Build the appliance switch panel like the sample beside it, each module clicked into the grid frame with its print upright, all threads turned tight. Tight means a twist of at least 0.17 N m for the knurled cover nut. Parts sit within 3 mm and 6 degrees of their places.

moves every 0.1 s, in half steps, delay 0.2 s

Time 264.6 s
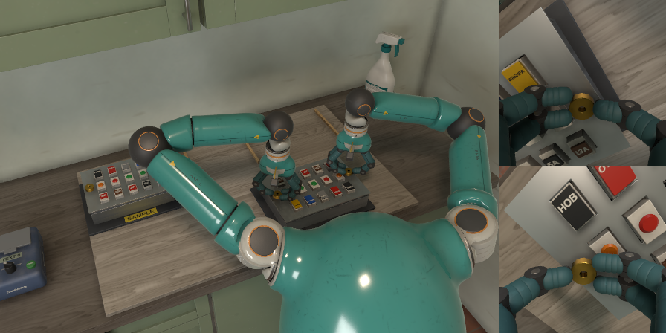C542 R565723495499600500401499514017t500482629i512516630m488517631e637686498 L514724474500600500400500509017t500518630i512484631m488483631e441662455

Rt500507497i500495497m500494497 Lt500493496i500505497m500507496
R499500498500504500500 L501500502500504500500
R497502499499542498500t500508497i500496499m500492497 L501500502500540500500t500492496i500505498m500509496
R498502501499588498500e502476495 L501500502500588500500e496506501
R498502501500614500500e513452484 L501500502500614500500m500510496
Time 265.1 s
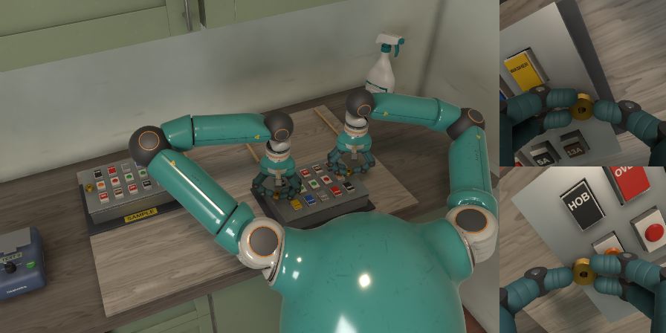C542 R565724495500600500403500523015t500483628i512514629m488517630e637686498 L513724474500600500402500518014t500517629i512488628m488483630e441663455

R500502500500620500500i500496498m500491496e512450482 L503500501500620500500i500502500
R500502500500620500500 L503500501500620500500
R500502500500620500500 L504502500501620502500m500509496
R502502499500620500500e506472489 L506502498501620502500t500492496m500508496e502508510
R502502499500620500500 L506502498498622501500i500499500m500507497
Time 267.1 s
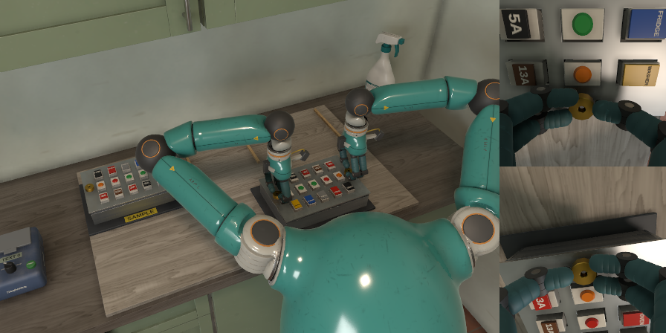C542 R566724496500600500507500400015t500483629i512514629m488517631e638655484 L515724475501600500512500401014t500517629i512488628m488483631e441676464

R494500496501618502500t500507497m500492496 L492502497501620502500m500508497
R494500496498618501500t500503499i500498499m500496498 L491502499501620502500t500497499i500501500m500504499
R493500499498616501500t500499500i500501500m500501500 L494502500499618503500t500501500i500500499m500500499e499518509
R493500499500548500500t500498500i500502500m500502500e500506504 L494500502501550502500t500502500i500498500m500498500
R496496500500452500500t500497500i500504500m500504500e515544531 L496498501500454500500t500504500i500497500m500497500
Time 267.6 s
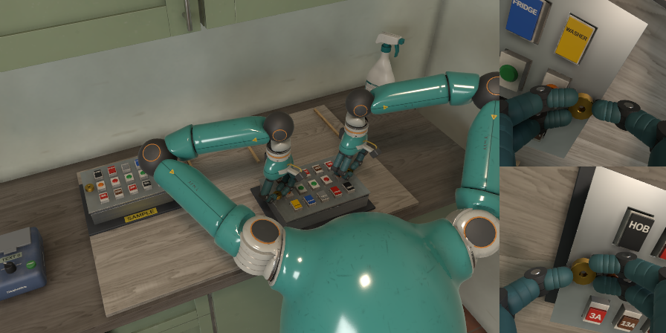C542 R565724495500600500414500449016t500482629i512513629m488516631e636648479 L514724474500600500417500445014t500517630i512488629m488483631e441681467

R498496501500398500500 L497496503499398498500t500504500i500496500m500497500
R499498503500382500500 L497498503499382498500m500498500
R500500500500382500500i500503501 L496498501500380500500m500499500e497480488
R500500500500382500500 L498500501500380500500
R500500500502382499500 L498500501502380499500
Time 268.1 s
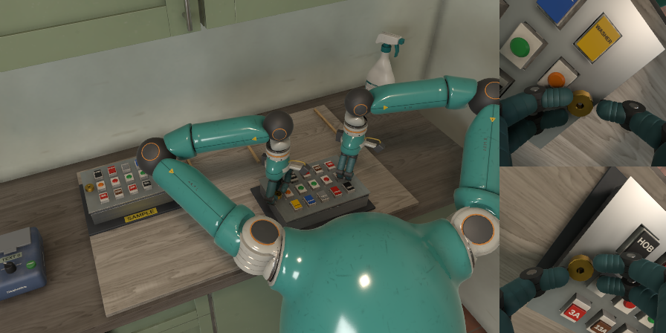C542 R565723495500600500467500406022t500479629i512517629m488520631e638656485 L514723474501600500470500405023t500521629i512483629m488479631e441679465

R500502500499382498500t500500501e502526514 L497500499501380497500i500501499e496482484
R500502500499382498500 L497500499501380497500
R500500500500382500500 L497500499499380498500
R500500500500382500500i500501501 L499500498499382498500e499482487
R499500498500384500500e499514507 L499500498499384498500i500499500
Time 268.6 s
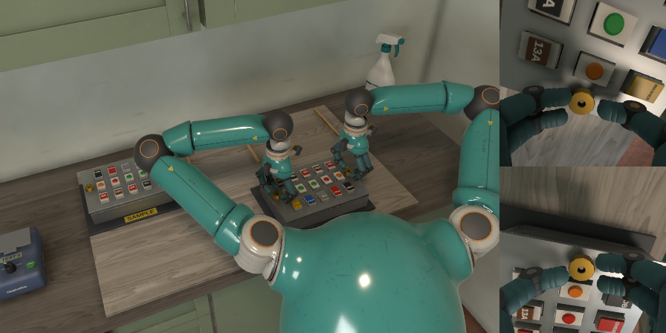C542 R565723495500600500577500436024t500479630i512519630m488520631e639666490 L514723475500600500579500439023t500522629i512483628m488479631e440673462

R499500498500386500500i500501500 L499500498500384500500i500498501
R500500500500384500500e501518508 L500500500500382500500i500498502m500501499
R501502502500382500500 L501500502502384499500i500498502
R500502500500382500500 L500500500501382497500e499486487
R500502500500382500500 L500500500499382498500
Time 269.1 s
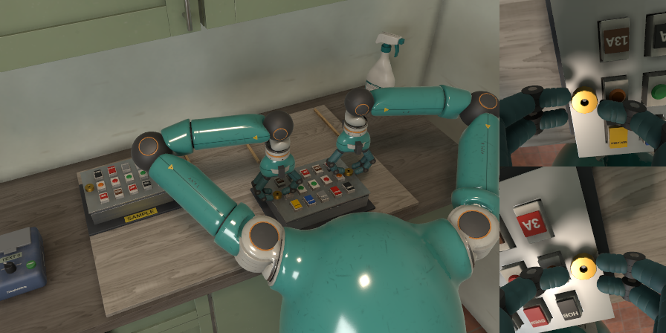C542 R565723495500600500592500539024t500479630i512520630m488520631e639671493 L514723475500600500590500543024t500522629i512481630m488480631e440669460

R500500500500382500500e497518508 L500498500499382498500
R500500500500382500500 L500500500500382500500
R500500500500380500500 L500500500500382500500e503482490
R500500500500382500500 L500500500501382497500
R500500500500382500500 L500500500501380497500
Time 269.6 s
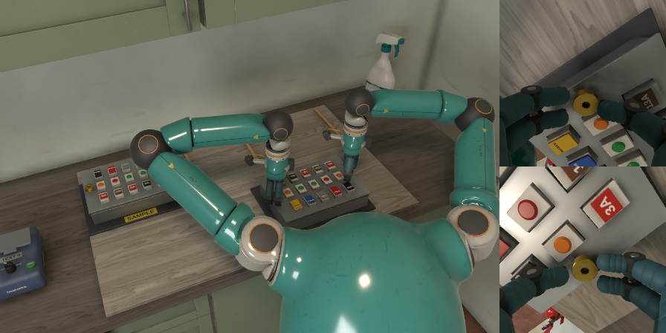C542 R565723495500600500517500599024t500479630i512520630m488520631e639676495 L513723474500600500513500599024t500522629i512481630m488480631e441667458

R500502500500382500500 L500500500499380498500
R500502500500382500500t500501500i500499500m500499500e494520507 L500500500500382500500t500499500m500501500e504486494
R500502500500380500500t500505500i500495500m500495500 L500502500500382500500t500495500i500505500m500505500
R499502498500382500500 L500504500499382498500t500495500
R500504500500414500500t500504500i500495500m500495500 L500504500499412498500t500495500m500505500
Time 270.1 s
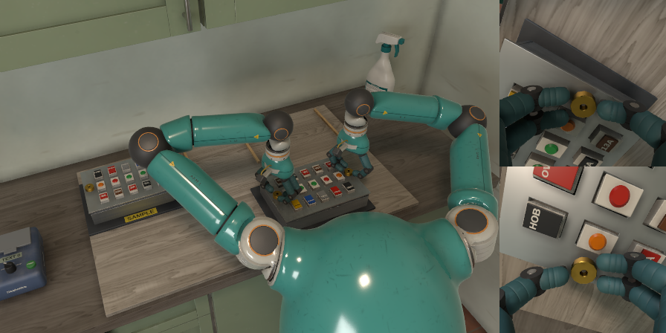C542 R565724495500600500419500558023t500479630i512520630m488520631e637684497 L513723475500600501416500555023t500521629i512481630m488480630e441663456

R500504500500460500500t500500499i500500499m500499499 L500502500500460500500t500500499i500499500m500500499
Rt500502498i500500499m500499498 Lt500499498i500500499m500502498
Rt500504498i500498499m500496498 L500502500500500500500
Rt500505498 Lt500497499i500502499m500503499
R500500500500530500500i500497499e507466491 L500500500500532500500e499498496
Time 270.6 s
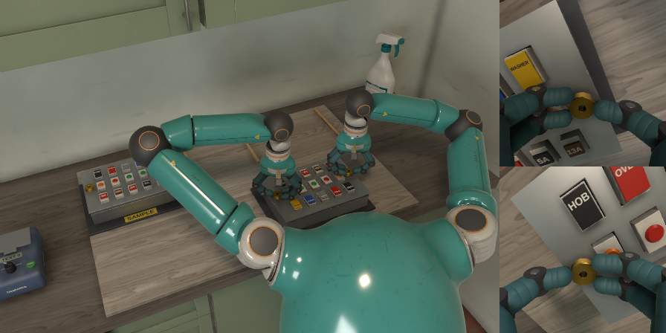C542 R565724495500600500401500511017t500482629i512516630m488517630e636688499 L514724475500600500400500507017t500518629i512484630m488483630e441662455

R500502500502580499500t500505498m500494498e513448484 L500500500500580500500
R500502500502612499500t500506498i500498499 L500500500500610500500i500501500
R500502500500618500500i500497498m500493497 L500500500501618502500t500496499i500501500m500503499
R501502502498620501500t500506497i500496498m500492497e505476491 L502500499501620502500i500502500m500504499e501506508
R501502502500620500500t500507497 L502502499499620503500t500495498
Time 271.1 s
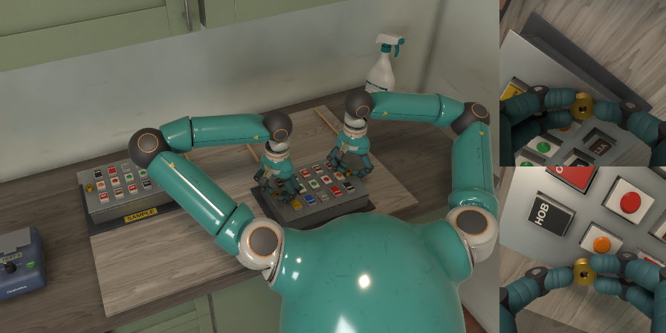C542 R565724495500600500425500566015t500483629i512514629m488517631e638681496 L513724475501600500422500563016t500518629i512486629m488484630e441664455

R503500501500620500500i500495498 L504502499499620503500t500494497i500502499m500505498
R503500501501620502500t500508496m500491496e506474489 L504502499498620501500t500493496i500502499e499512509
R504502499501610502500 L503502497498612501500t500492496
R504502499500594500500 L504502494501596502500i500502499m500505498
R504500499500584500500 L504502494501586502500t500491496m500506498
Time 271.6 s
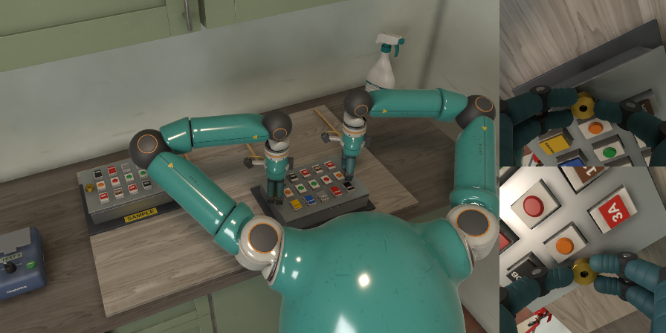C542 R564724495500600500535500594015t500483629i512514630m488517631e639673494 L513724475501600500530500595015t500518629i512488629m488484630e440667458

R504500499500582500500e503478490 L504502494498582501500i500503499e500506504
R505500496500582500500 L503502492498582501500t500490495i500503498
R505500496500582500500 L503502492499584503500t500491495i500504498m500507497
R505500496500580500500 L503502490499584503500
R504500494500582500500i500494497 L503502490501584502500e499504503
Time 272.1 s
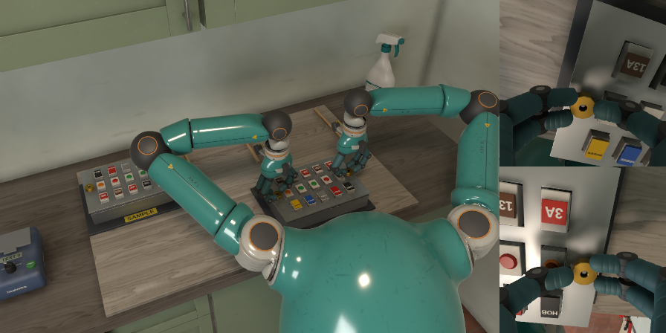C542 R564724496500600500591500542015t500483629i512514630m488517631e639668491 L513724476501600500589499546015t500518630i512488629m488484630e440669460

R502500495500582500500 L501502491500582500500t500492496i500503499m500506498
R501500493500580500500 L500502489499582503500i500503498
R501500493500580500500 L500502489499582503500
R501500493500580500500 L498502490499584503500t500493496
R500500494500580500500 L498502490498584501500i500503498e499508503
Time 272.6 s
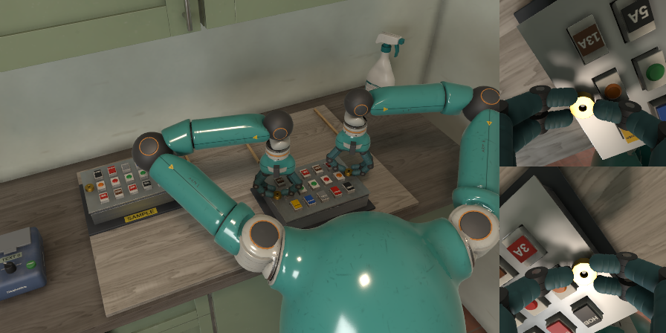C542 R565724496500600500595500467015t500483629i512514630m488517631e639664489 L514724476500600501596500472015t500518630i512487630m488484631e440672461

R500500494500580500500 L496502491498582501500e497506499
R500500494500582500500 L496502491501582502500t500494497m500505498e496508501
R497500493500582500500 L494502491501582502500e497510503
R497500493500582500500 L494502491499582503500e498510505
R498500494500580500500 L495502493499582503500e498510505
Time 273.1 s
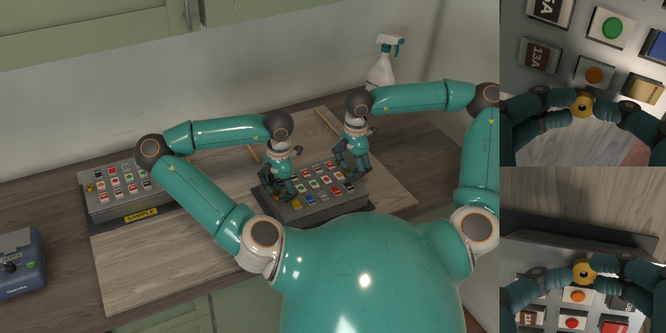C542 R565724496500600500552500415015t500483629i512514630m488517631e639661487 L514724475501600501556500417015t500517629i512487630m488483631e441673463

R496500495500580500500 L493502494500582500500
R496500495501580502500 L494502496500582500500m500507497
R494498496501580502500e494476485 L494502496499582503500
R494498496500582500500t500508497i500495496 L495502498499582503500
R495498498500582500500e493488492 L495502498501582502500
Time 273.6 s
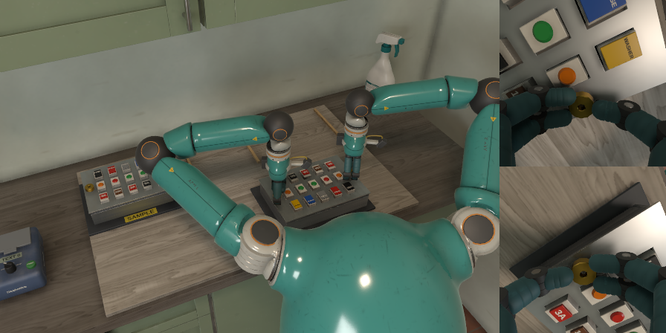C542 R566724495500600500472500404015t500483629i512513630m488517631e638654483 L514724475501600500475500403015t500517629i512486630m488483631e441677465

R495500498501582502500e500506504 L495502498501582502500e500512504
R498500501500500500500e500500500 L498500501500500500500
R498500501
hold
hold
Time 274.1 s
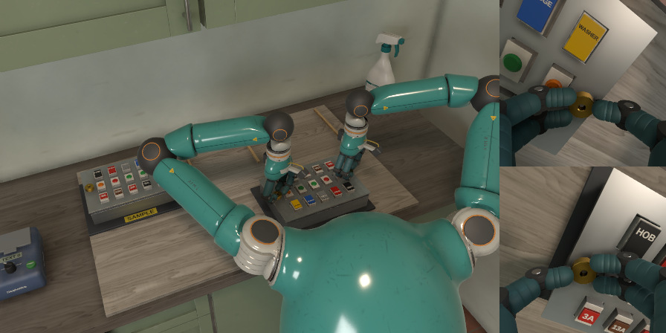C542 R565724495501600500444501417015t500483629i512515630m488516631e637653482 L514724475501600501446501416015t500517629i512486630m488483631e441678466

hold
L497500499500504500500t500494496i500505497
Rt500507497i500492495 L497502499500526500500
L497502499499550503500
L497502499499562503500
L497502499498564501500t500493496m500508496
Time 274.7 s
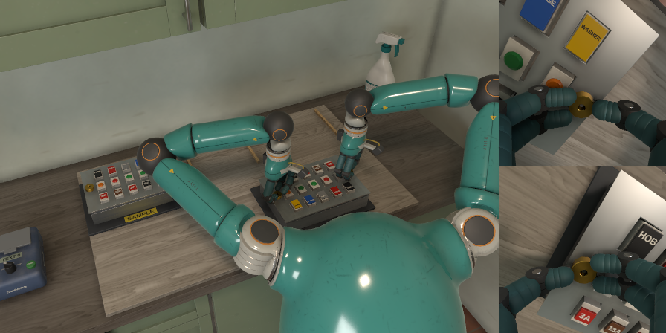C542 R565724495501600500444501417015t500483629i512515630m488516631e637653482 L514724475501600500435501424015t500517629i512486629m488483631e441680467

L497502499500564500500i500506497
L500502500501560502500t500492496e503508507
L500502500501538502500
hold
hold
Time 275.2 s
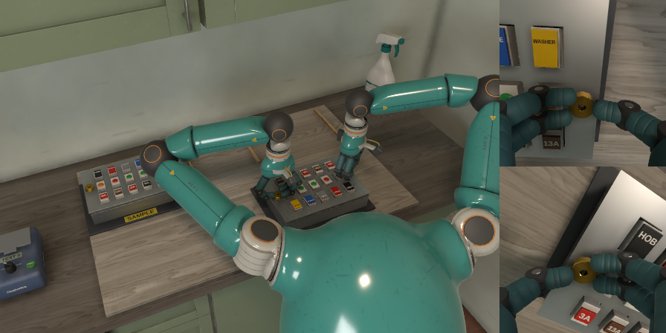C542 R565724495501600500444501417015t500483629i512515630m488516631e637653482 L514724474500600500405500470015t500517629i512487629m488483631e442682468

Rt500505498i500494496m500494497 Lt500494497i500504498m500506498
Rt500502499i500498499m500498499 Lt500498499i500502499m500502499
Rt500499500i500501500m500501500 Lt500501500i500499500m500499500
Rt500498500i500502500m500502500 Lt500502500i500498500m500498500
Rt500496500i500504500m500504500 Lt500504500i500496500m500496500
Rt500497500
Rm500504501 Li500496500m500498500
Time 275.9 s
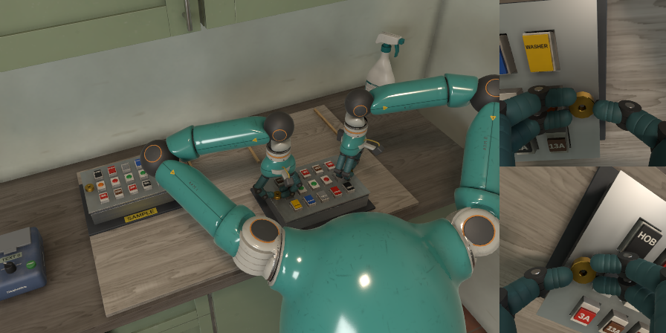C542 R565724495501600500444501417016t500482629i512515630m488516631e637653482 L514724474500600500404500472016t500518629i512486629m488483631e442683469

Rm500505501 Li500497501
R500500500500494500500 L499498498500492500500
R499496498500464500500m500505501 L500496500499452498500
R497494499500434500500m500504501 L500496500499410498500i500499501e497482488
R497496499500420500500i500501500m500500501 L500498500500390500500
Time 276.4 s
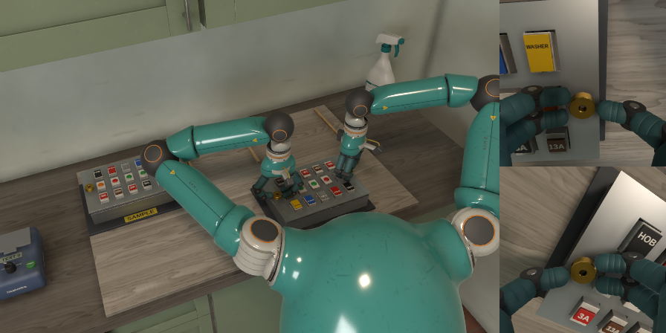C542 R565724495500600500448500414023t500479629i512518630m488520630e638653483 L514724474500600500406500466024t500521629i512481630m488480631e441682468

R500498500500416500500m500499500 L500498500502384499500e497478486
R502500499500416500500i500501501m500498500 L500500500501384497500
R500500500499416498500 L500500500501386497500
R500500500499418498500e500516511 L500500500500386500500e500480489
R500500500500418500500 L500500500500386500500
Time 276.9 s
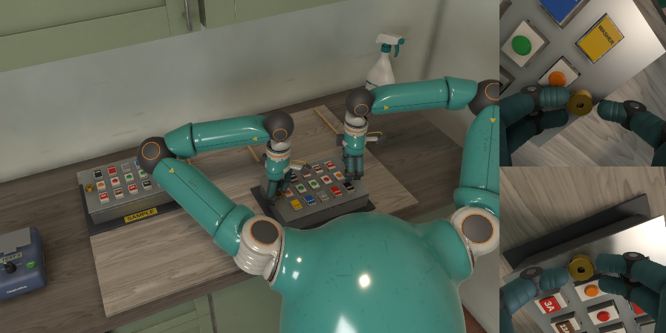C542 R565723495500600500522500402024t500479629i512519630m488521631e639660487 L514723474500600500482500402024t500522629i512480631m488480631e441677465

R500500500500416500500 L500500500501386497500
R500502500500416500500 L500500500501384497500e497486488
R500502500500416500500 L500500500499384498500
R500502500500422500500e500512506 L500500500500394500500t500499500
R500504500500452500500t500503499i500497499m500497499 L500504500500434500500t500496499i500503499m500503499
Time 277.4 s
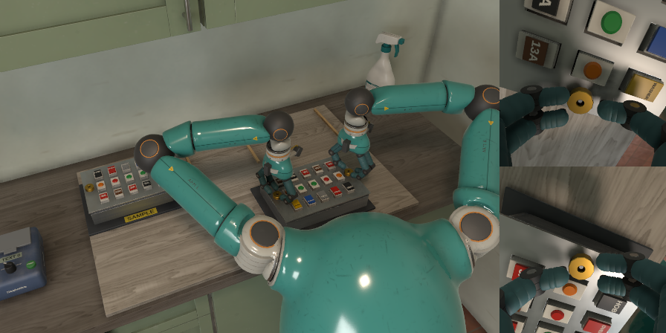C542 R565723495500600500584500446024t500479629i512520631m488521631e640665490 L514723474500600500578500438024t500522629i512480631m488480631e441673462

R500508500500484500500t500503501i500496500m500496500 L500508500500476500500t500496500i500504500m500503500
Rt500504501i500495500m500495500 Lt500495500i500505500m500505500
Rt500498501i500496500m500495500 Li500499500m500505500
Rt500501500i500498499m500498499 Lt500499499i500502499m500502499
Rt500501499 Lt500492495i500508496m500506496
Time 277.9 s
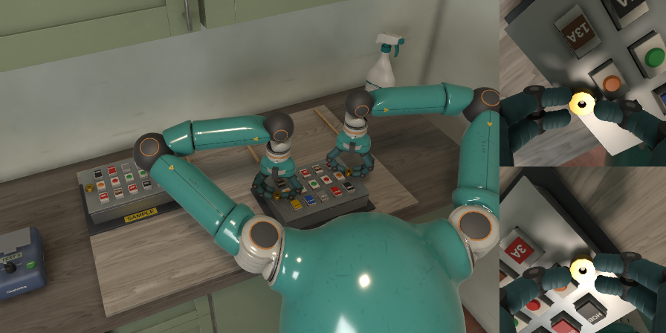C542 R565724495500600500596500473018t500482629i512516631m488517631e640666490 L514724474500600500597500474018t500518629i512483630m488483630e441672462

Rt500504499i500498499m500499499 L500502500t500486491i500514493m500510494
R502504499499502498500 L500502500500502500500t500485490i500516492m500511494
R502504499499514498500 L500502500500514500500t500483490i500518492m500512494
R502504499500526500500 L500502500500526500500t500483489
R502504499500532500500 L500502500500532500500m500513493e499500498
